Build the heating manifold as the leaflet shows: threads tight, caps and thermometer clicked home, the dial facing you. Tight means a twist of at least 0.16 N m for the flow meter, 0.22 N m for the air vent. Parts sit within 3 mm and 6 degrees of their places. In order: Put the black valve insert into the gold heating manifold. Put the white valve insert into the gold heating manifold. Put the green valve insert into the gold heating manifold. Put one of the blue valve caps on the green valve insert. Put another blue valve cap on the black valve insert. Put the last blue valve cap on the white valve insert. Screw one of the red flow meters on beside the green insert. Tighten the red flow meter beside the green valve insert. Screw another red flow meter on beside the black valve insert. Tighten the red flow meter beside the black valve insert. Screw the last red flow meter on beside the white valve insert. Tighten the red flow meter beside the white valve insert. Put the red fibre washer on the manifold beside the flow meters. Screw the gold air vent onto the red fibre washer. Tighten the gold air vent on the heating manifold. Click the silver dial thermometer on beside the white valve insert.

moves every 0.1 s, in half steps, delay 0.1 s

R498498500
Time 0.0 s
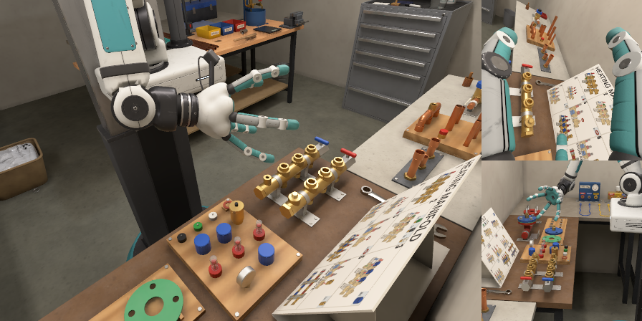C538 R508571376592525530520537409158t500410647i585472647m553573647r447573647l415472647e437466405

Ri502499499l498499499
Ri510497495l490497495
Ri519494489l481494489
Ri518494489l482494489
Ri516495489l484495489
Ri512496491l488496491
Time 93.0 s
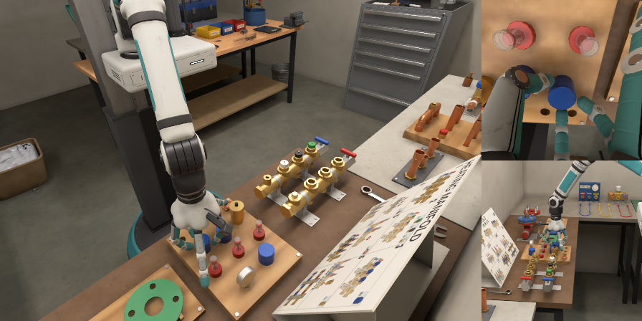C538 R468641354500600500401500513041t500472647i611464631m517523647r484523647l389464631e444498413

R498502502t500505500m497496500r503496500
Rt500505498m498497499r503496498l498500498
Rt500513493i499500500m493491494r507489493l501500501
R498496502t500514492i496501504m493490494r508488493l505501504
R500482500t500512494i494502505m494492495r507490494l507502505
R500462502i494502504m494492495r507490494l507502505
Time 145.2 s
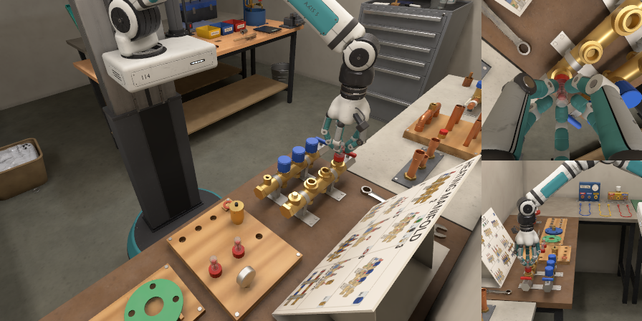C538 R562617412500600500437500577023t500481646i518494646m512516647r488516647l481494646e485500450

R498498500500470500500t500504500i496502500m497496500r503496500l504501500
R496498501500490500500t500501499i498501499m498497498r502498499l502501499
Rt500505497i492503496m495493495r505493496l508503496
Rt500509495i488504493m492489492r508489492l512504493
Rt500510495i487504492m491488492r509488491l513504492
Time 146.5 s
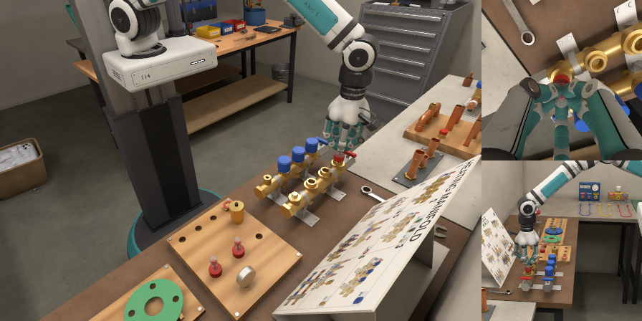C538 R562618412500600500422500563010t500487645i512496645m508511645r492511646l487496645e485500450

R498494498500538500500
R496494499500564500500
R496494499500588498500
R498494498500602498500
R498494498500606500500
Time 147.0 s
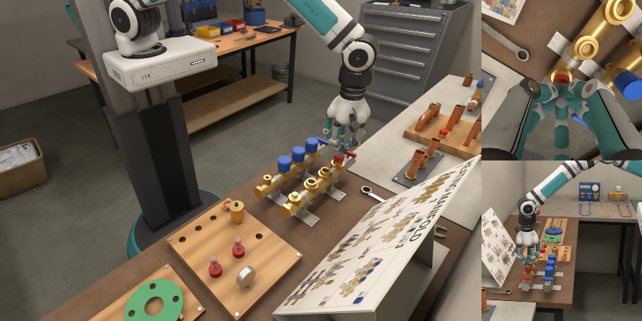C538 R562618412500600500466500594010t500487645i512496645m508511645r492511646l487496645e485500450

R498494498500606500500
R498494498500606500500
R498494498500608500500
R498494498500608500500
R498494498498606500500
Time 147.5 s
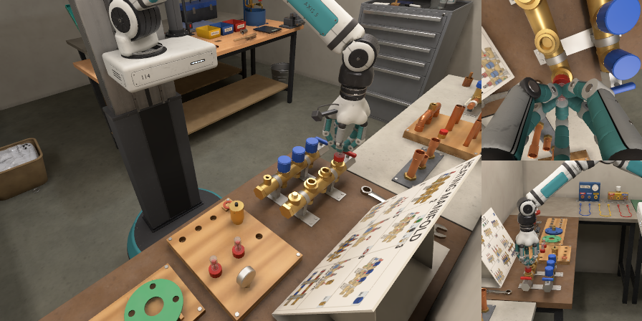C538 R562618412500600500561500580010t500487645i512496645m508511645r492512646l487496645e485500450

R498494498498606500500
R498494498500606498500
R498494498500606498500m489487490r509486490l514503492
R498494498500606500500
R497494496500606500500
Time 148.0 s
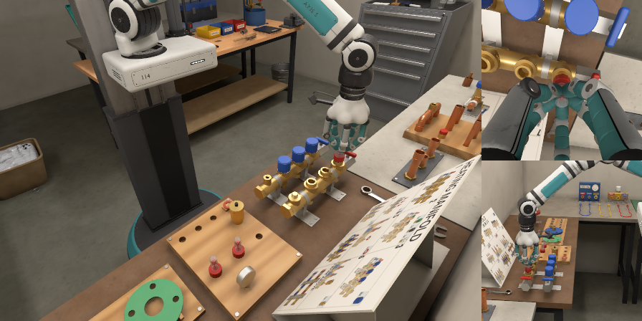C538 R562618412500600500600500493010t500487645i512496645m508510645r492511646l487496645e485500450

R497494496500606500500
R498494498500606500500
R496494499500608500500
R496494499498608498500
R496494499498606500500
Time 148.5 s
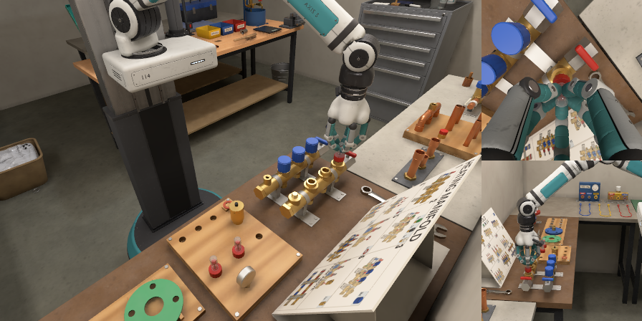C538 R563618412500600500549500413010t500487645i512495645m508510645r492511645l487496645e485500450

R496494499500606500500t500511494i486507491m488488490l513504492
R496494499500606498500
R496494499500606498500
R496494499500606500500
R496494499500606500500
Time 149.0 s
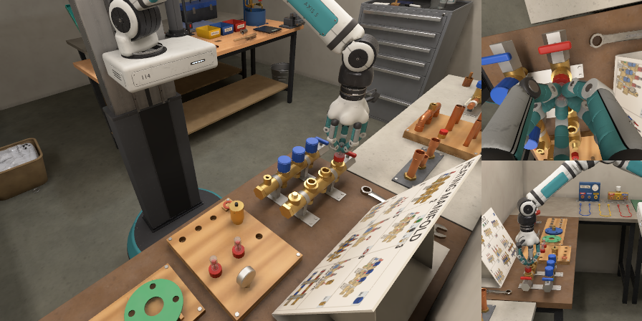C538 R562618412500600500454500411010t500487645i512496645m508510645r492511645l487496645e485500450

R496494499500606500500
R496494499500606500500
R496494499500606500500
R498494498500600500500t500507496i492504495m493493494r506492494l508503495
R498494498500580500500t500501499i499501499m499499499r501499499l502501499
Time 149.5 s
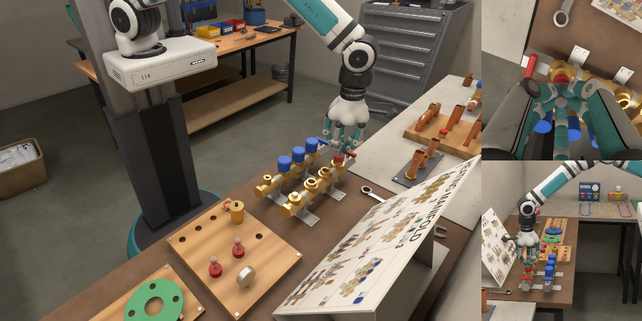C538 R562618412500600500401500489010t500487645i512496645m508510645r492511646l487496645e485500450

R496494499498546500500t500499500i501500500m501500500r500500499l500499500
R496494499498498500500t500499500r500500499l500499500
R496494501500452500500t500499500i501500500m500501500l500499500
R498496500500420500500i501499500m501501500r500501500l500500499
R498498500500402500500t500497500i503499500m502503500r498503500l498500499
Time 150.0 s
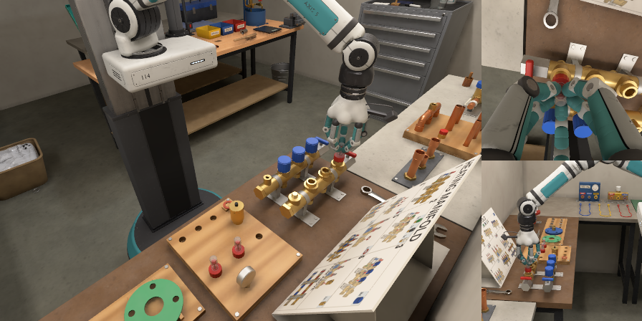C538 R562617412500600500400500492014t500484646i514496645m509512646r490512646l484494646e485500450

R496498501500396500500t500496500i503499500l497500499
R496498501500396500500t500498500
R496498501500396500500t500499500i502499500m501502500
R496498501500394500500t500499501i503499501m501502501r499501501l499500501
R498498500500394500500m501502501r499501501
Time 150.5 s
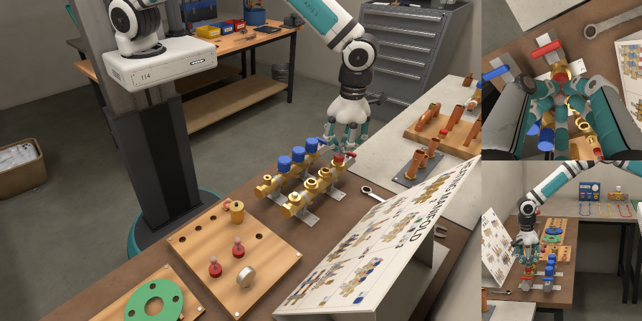C538 R562617412500600499451499413021t500481646i517494645m511514646r489515646l481494645e485500450

R498498500500396500500t500498500m501502501r499501501l499499501
R498498500500396500500t500499500i502500501
R496496501500396500500m501501500r500501500
R496496501500396500500
R498498500500396502500
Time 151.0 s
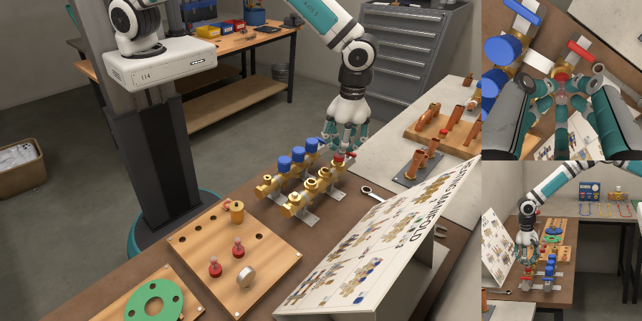C538 R562617412500600500546499411025t500479647i520494647m512516647r488516646l481493646e485499450

R498498500500396502500
R498498500500394500500
R496498501500394500500
R496498501500396500500
R496498501500396500500
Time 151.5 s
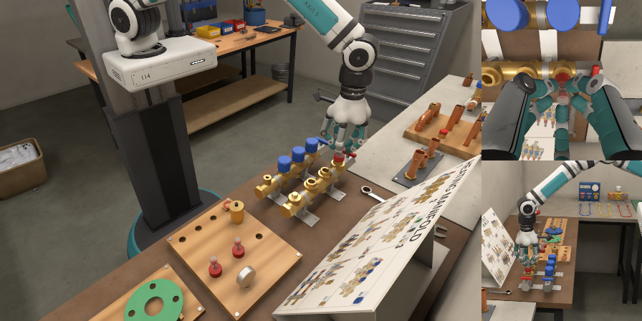C538 R562618412500600500599500490025t500479647i520494647m512517647r488517646l481493646e485500450

R496496501500396500500
R498496500500396500500
R498498500500396500500
R498498500500394500500
R496498501500394500500
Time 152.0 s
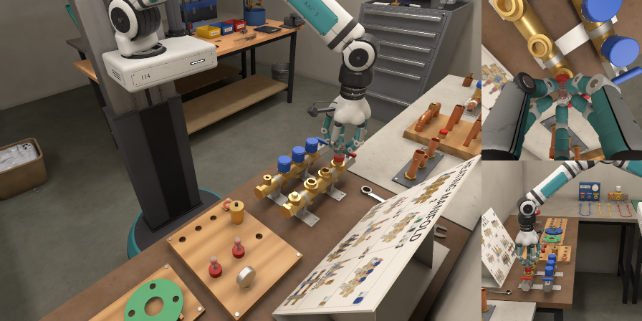C538 R562618412500600500563500577025t500479647i520494647m512517647r488517646l481493646e485500450

R496498501500396500500
R498496500500396500500
R498496500500396500500
R496498501500396500500
R496498501500398500500t500502500i498500500m499499500r501499500l501501500
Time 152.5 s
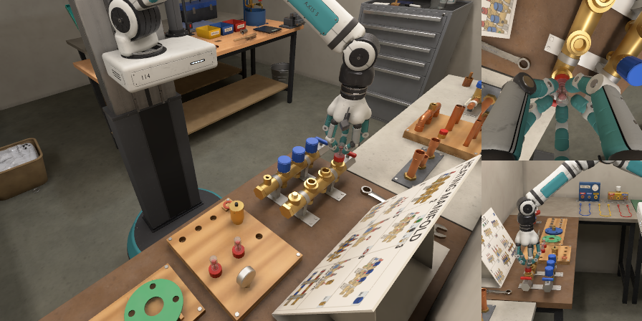C538 R562617412500600500470500595025t500479647i520494647m512517647r488517646l481493646e485500450

R498498500500416500500t500505500i495501500m497496500r503496500l504502500
R498498500500438500500t500505500
R496498501500466500500t500505500i495502500m497496500r503496500l504501500
Rt500502499i497501499m498498499r501498499l502501499
Rt500506497i491503496m495493496r505493496l508502496
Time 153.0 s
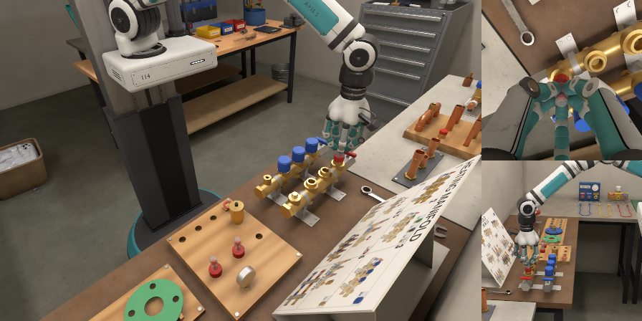C538 R562618412499600500422500563015t500485647i515495647m509513647r491513647l484495646e485500450

Rt500507496i490503494m494492494r506491494l510503495
R498496498500504498500t500508496i489504494m493490494r507490494l511504494
R498496500500524498500t500512493i484505489m490486489r511485489l517506489
R498496500500548500500t500513492i483506488m489485488r512484487l518506488
R498496500500572500500r511484488
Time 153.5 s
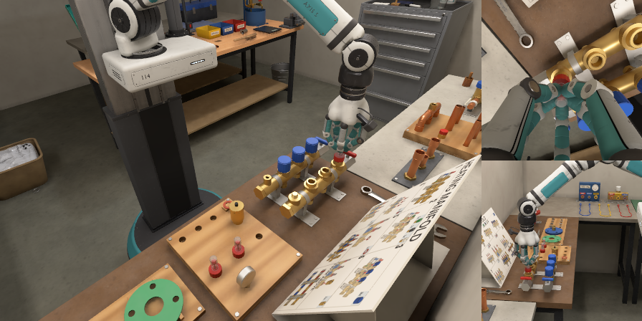C538 R562618412500600500431500572010t500487645i512496645m508510645r493512646l486496645e485500450

R498494498500592500500r510484488l518504489
R498494498500602500500t500513492i482507487m487485487r510482487l519504488
R498494498500602498500t500516490i478508484m485482484r512479484l523505485
R498494498500602498500t500518488i476509481m483480481r514477481l525506482
R498494498500604500500
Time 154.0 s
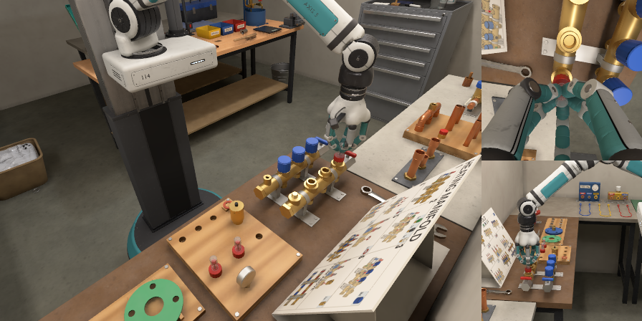C538 R562618412500600500512500599010t500488645i511496645m508510645r493512645l487497645e485500450

R498494498500604500500r513477481
R498494498500602500500t500517489l525505482
R498494498500602500500
R498494498498604500500
R498494498498604500500
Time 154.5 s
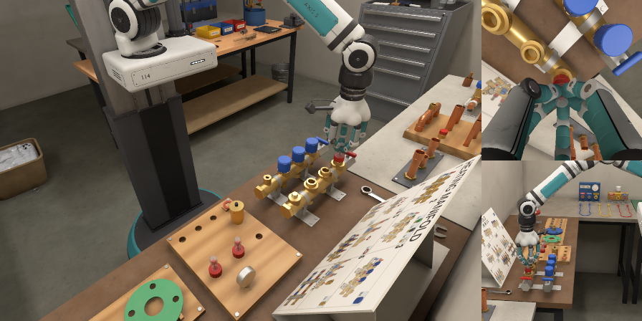C538 R562618412500600500589500546010t500488645i511495645m510509645r495512645l487497645e485500450

R498494498500604498500i476512481m480483481r509475482l525502483
R498494498500594498500t500510494i486508491m488490491r506486491l514501492
R498494498500574500500t500501500i500503500m497501500r498498500l501498500
R498494498500550500500t500499500i501502500m498503501r496499501l499496501
R498496498500524498500i501502500m498503501r496500501l499496501
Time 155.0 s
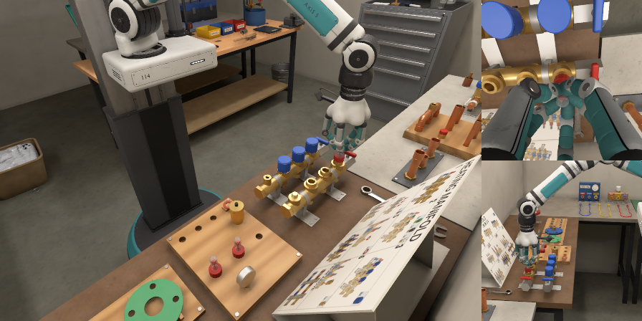C538 R562618412499600500594501466012t500486646i512492646m514506645r499514645l487502645e485500450

R498500498t500500499i500502499m498503500r496500500l499497500
R498502500t500500499i500502499m498503500
R498506500500500500500t500496499i504501499m500505499r496503500l496497500
R498510500t500490500i510501500m502511500r493506501l492495501
R496512501t500488501i514500500m504511501r492507501l491495501
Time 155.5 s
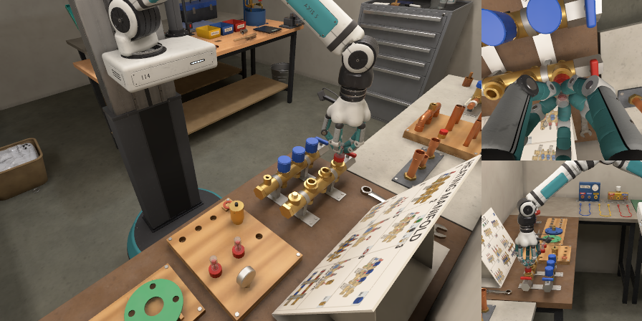C538 R562619412500600500592500460018t500483645i515492645m513511645r493516645l484497645e485500450

R496514501t500493501i510499501m503508501r493505501l493496501
R496516501i504499501l495498501
R498516500m500501501
R498514500
R498512500
